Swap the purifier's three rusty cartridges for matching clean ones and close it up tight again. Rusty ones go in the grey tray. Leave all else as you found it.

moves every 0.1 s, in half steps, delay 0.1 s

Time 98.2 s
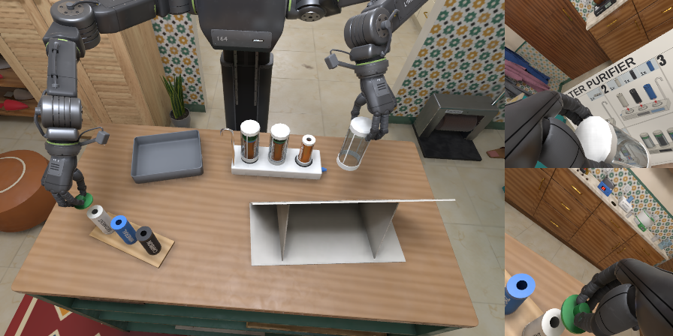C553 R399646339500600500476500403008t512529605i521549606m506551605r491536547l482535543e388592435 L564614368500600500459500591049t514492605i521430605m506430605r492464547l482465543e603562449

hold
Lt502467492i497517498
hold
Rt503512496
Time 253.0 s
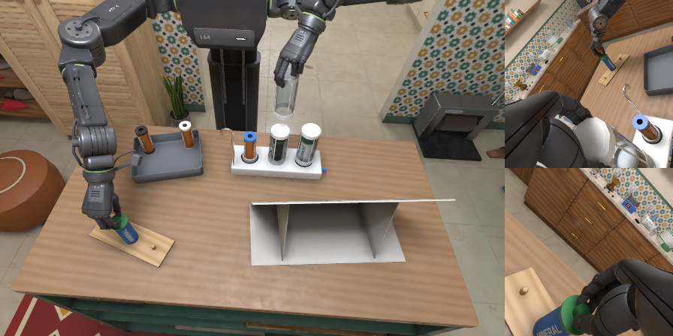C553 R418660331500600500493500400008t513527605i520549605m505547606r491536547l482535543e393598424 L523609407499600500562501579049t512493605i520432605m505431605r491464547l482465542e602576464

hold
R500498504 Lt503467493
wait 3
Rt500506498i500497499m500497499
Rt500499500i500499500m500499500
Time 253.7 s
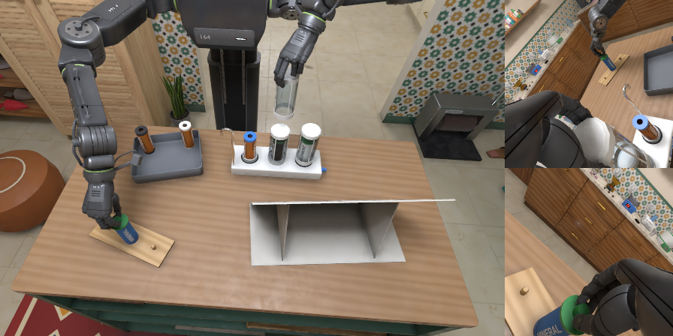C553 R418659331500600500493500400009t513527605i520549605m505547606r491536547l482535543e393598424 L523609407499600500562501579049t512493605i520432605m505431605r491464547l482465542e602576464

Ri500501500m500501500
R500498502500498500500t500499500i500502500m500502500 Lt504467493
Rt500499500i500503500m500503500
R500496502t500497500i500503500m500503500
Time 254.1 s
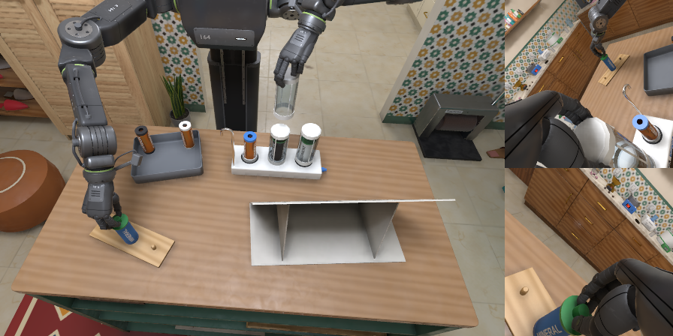C553 R418659331499600500494500400013t513525605i520551605m505549606r491536547l482535543e393598424 L523609407499600500562501579049t513493605i520432605m505431605r491464547l482465542e602576464

R498478504t500492500i500508500m500511500r500500502l500500502
R500460506t500488500i500513500m500515500r500499503l500499503
R511444513500498500500t500485500i500517500m500518500r500498506l500498505
R526440526500496500500t500483500i500518500m500518500
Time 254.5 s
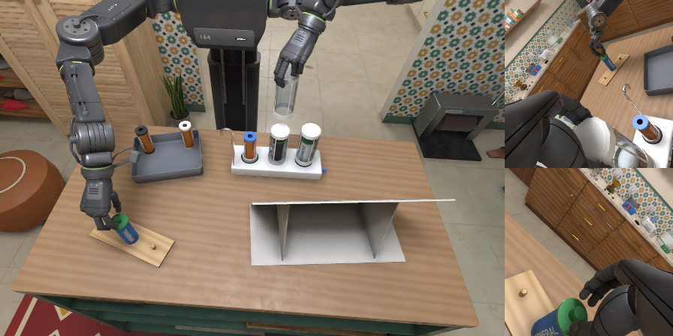C553 R418655332499600500495500400037t513514605i520563606m505564606r491535550l481534546e392596424 L523609407499600500562501579049t513493605i520432605m505431605r491464547l482465542e602576464

R553436549500492500500t500489500r500500503l500500503
R579434569500488500500m501507499r500500502l501500501e477450516
R600434586500482500500r500500502l501500501e479446517
R610438595502478500500l501500501e489450513
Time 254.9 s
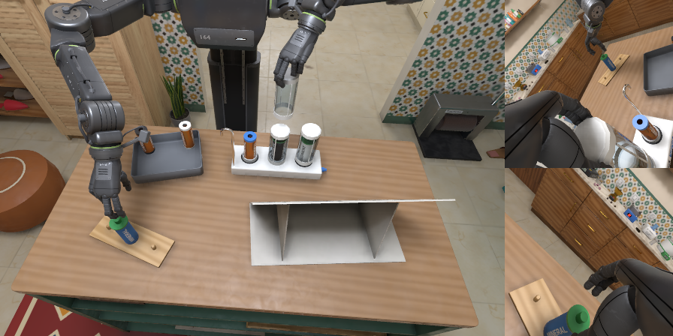C553 R429644341499600499500499400060t513503605i520575605m505576605r491534554l482533548e388588427 L523609407499600500562501579049t513493605i520432605m505431605r491464547l482465542e602576464

R615446601502476500500l500500501e495458510
R619452603502472500500r500500501l500500501e504466504
R621458602502470498500e512468499
R623464604502468498500e520470495
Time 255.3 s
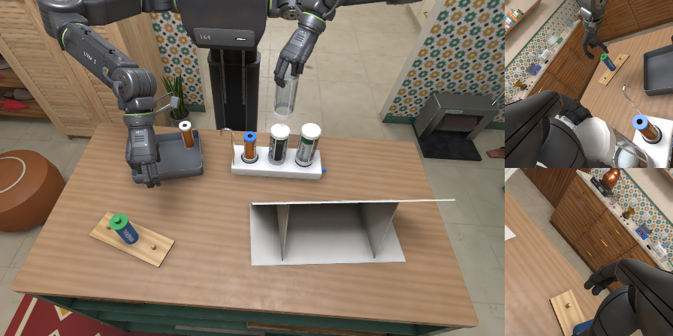C553 R448636357499600499515499401061t513503605i520575605m506576605r491534555l482533550e387582429 L523609407499600500562501579049t513493605i520432605m505431605r491464547l482465542e602576464

R623470604502468500500
R623478606502468500500
R625488606502468500500
R623498606502468498500e555486478
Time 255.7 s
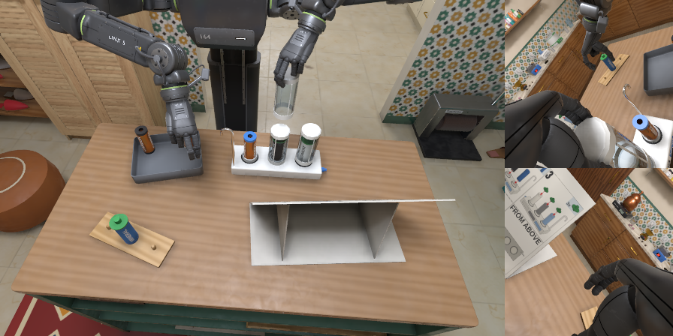C553 R469632374499600499532500405061t513503605i520575605m506576605r491534555l482533550e392578427 L523609407499600500562501579049t513493605i520432605m505431605r491464547l482465542e602576464

R623512606502470498500
R621528604502474500500
R611546597502478500500
R598560586502482500500
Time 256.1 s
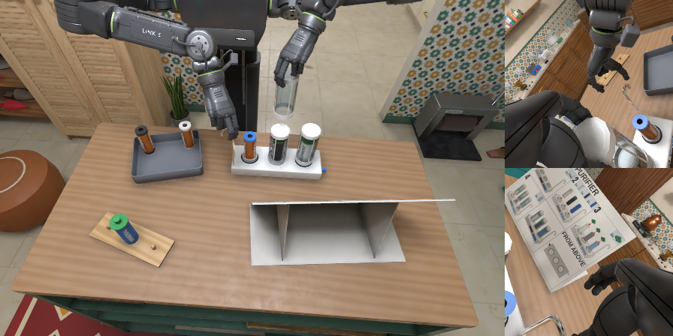C553 R486635388499600500545500411061t513503605i520575605m506576605r491534555l482533550e401576424 L523609407499600500562501579049t513493605i520432605m505431605r491464547l482465542e601576464

R572562565500488498500
R549554547500492498500
R526536526
R511518515
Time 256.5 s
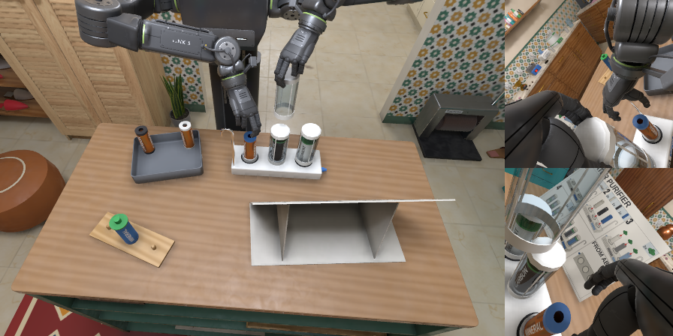C553 R499645399499600500551500414061t513503605i520575605m506576605r491534555l482533550e413583419 L523609407499600500562501579049t513493605i520432605m505431605r491464547l482465542e601576464

hold
hold
hold
hold
R498512502t500503500i500495500m500495500e506500500
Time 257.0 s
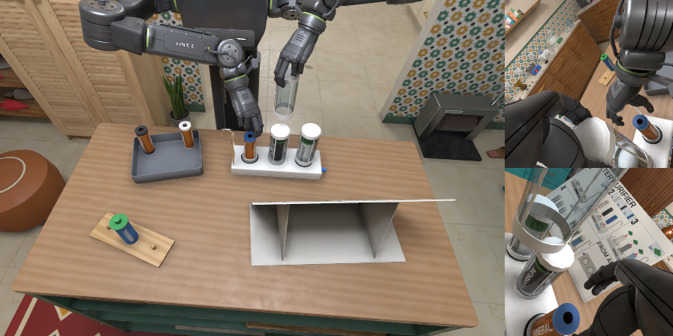C553 R500646399500600500551500414061t513503605i520575605m506576605r491534555l482533550e413583419 L523609407499600500562501579049t513493605i520432605m505431605r491464547l482465542e601576464

R498530500
R498552500m500495500
R496566500t500503500i500495500m500495500
R496568502i500495500m500495500
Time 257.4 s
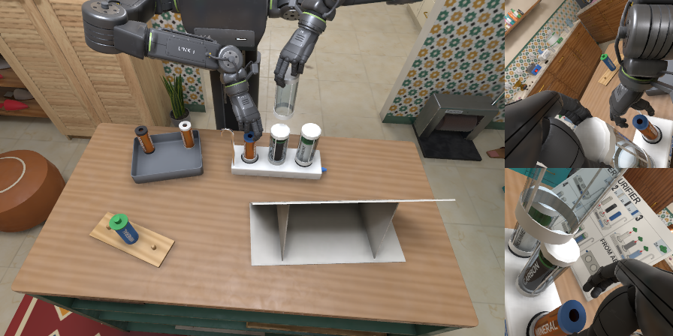C553 R500653399499600500551500414052t513506605i520570605m506570605r491534555l482533550e415587418 L523609407499600500562501579049t513493605i520432605m505431605r491464547l482465542e601576464

R496558504t500503500i500495500m500495500
R498538504t500503500i500495500m500495500
Rt500503500i500495500m500495500
R498506502500498500500t500503500i500495500m500495500
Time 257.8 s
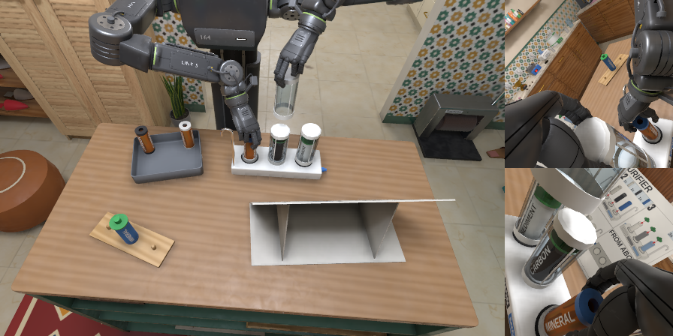C553 R500661399500600500552500414042t513509605i520564605m506564605r491534555l482533550e415592417 L523609407499600500562501579049t513493605i520432605m505431605r491464547l482465542e601576464

R498500502t500504500i500494500m500495500
Ri500494500m500495500
Rt500505500i500494500m500495500
Rt500501500i500499500m500497500
